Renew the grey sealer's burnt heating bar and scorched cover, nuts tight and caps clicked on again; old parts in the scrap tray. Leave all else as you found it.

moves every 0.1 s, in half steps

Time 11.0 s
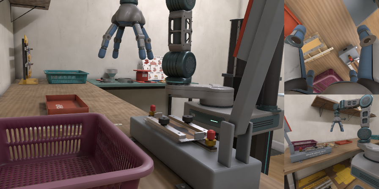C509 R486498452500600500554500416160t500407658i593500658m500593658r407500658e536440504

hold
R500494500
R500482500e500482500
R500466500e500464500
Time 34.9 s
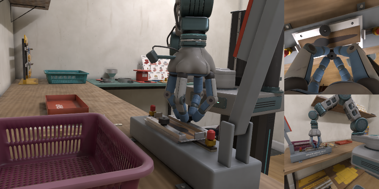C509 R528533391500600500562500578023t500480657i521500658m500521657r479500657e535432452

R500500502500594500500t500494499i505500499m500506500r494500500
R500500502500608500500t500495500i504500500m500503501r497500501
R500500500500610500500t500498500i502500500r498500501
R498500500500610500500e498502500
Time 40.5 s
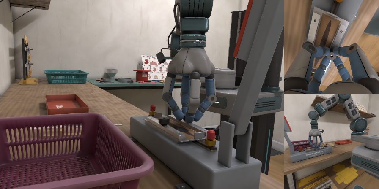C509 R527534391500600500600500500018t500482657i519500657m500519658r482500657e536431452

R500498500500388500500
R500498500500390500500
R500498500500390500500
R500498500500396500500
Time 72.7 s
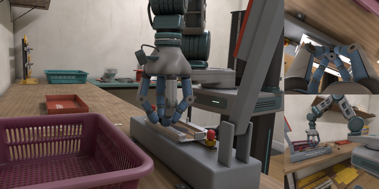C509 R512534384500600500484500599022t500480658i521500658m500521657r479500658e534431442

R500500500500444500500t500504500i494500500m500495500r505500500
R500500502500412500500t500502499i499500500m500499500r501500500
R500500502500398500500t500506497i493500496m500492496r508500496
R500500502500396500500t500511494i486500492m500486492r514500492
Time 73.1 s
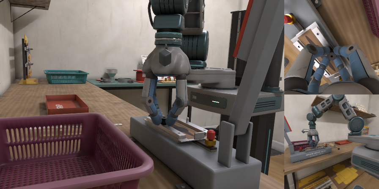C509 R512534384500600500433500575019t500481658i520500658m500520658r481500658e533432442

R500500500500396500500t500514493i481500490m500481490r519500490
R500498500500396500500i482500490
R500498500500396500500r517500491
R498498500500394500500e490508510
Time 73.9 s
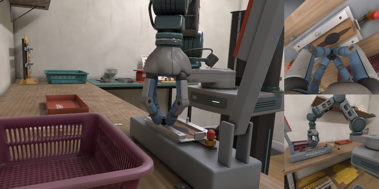C509 R512534384499600500425500434017t500482658i518500657m500519657r482500657e531434445

R498498500500394498500
R500498500500394500500
R500498500498396500500
R500498498500396500500
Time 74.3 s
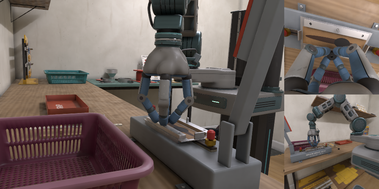C509 R512534384500600500494500400017t500482658i518500657m500519657r482500657e530435446

R500498498500396500500
R500498498500396500500
R500498500500394500500
R500498500500394500500
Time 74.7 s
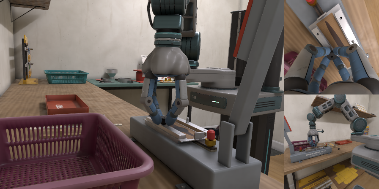C509 R512534384500600500566500425017t500482658i518500657m500519657r482500657e529436446

R500498500500396500500
R500498500500396500500
R502498500500394500500
R502498500500394500500e497510507
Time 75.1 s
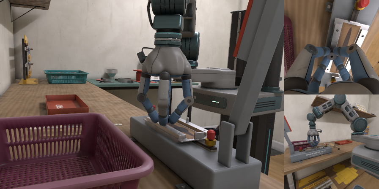C509 R512534384500600500600500494017t500482658i518500657m500519657r482500657e529436446

R502498500500396500500
R502498500500396500500
R502498500500396500500
R502498500500402500500
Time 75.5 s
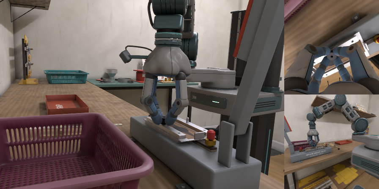C509 R512534384500600500575500566017t500482658i518500657m500519657r482500657e528438447

R500498500500438500500
R500498502500478500500
hold
hold
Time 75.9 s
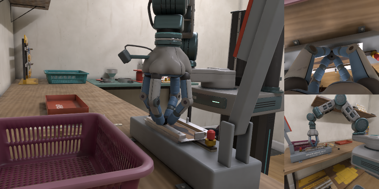C509 R512534384500600500555500584017t500482658i518500657m500519657r482500657e528438447

R502498500500504500500t500506497i491500496m500491496r509500496
R502498500500510500500t500501500i501500500m500501500r501500500
R502498500500520500500t500498500i502500500m500502500r498500500
R500498502500536500500t500496500i504500500m500504500r496500500
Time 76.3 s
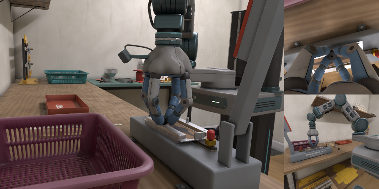C509 R512534384500600500561500579021t500481658i521500658m500521658r481500658e528438447

R500500502500566500500t500493499i506500499m500506499r493500499
R500500500500596500500t500493499m500504500r494500500
R500500500500608500500t500496500i503500500r497500500
R500500500500610500500t500499500
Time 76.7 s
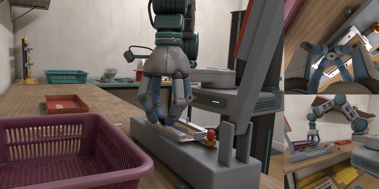C509 R512534384500600500596500528032t500474657i526500657m500525657r475500657e529437447

R498498500500610500500t500501500
R500500500500610500500i499500500
R500500500500610500500
R500500500500610500500e500500500
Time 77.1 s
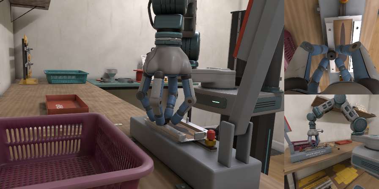C509 R512534384500600500586500448032t500474657i526500657m500525657r475500657e529436446

R500500500500610500500
R500500502500610500500
R500500500500610500500
R500500500500610500500
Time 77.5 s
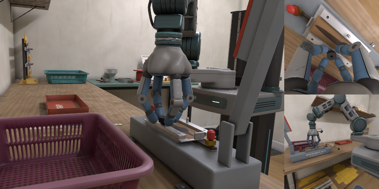C509 R512534384500600500520500402032t500474657i525500657m500525657r475500657e530435446

R500500500500610500500
R500500500500610500500
R500498500500610500500
R500498500498610500500
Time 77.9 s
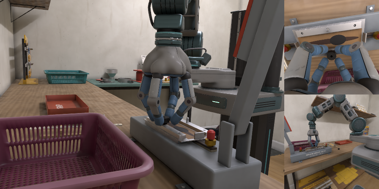C509 R512534384500600500442500419032t500474657i525500657m500525657r475500657e531434445

R500500500498610500500
R500500500500610500500e500500498
R500500500500610500500
R500500502500610500500
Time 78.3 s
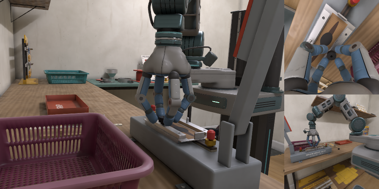C509 R512534384500600500401500488032t500474657i525500657m500525657r475500657e531433444

R500500500500610500500
R500500500500610500500
R500500500500610500500
R500500500500610500500
